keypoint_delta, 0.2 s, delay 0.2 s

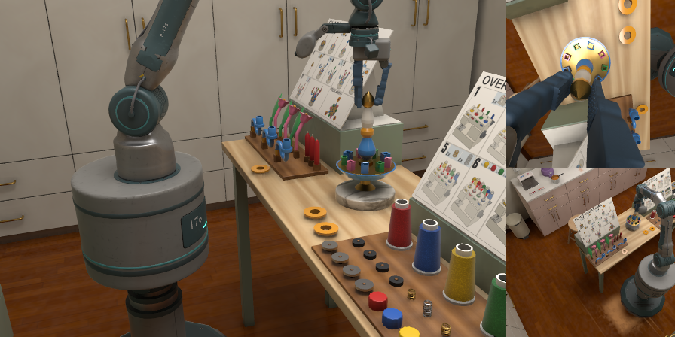R 248 314 1234, -1 100 0, -97 -1 25, 27. Base. Camera 1330, -2 36 93, 100 5 0

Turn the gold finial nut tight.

R509499510460501491536501505 B500500500
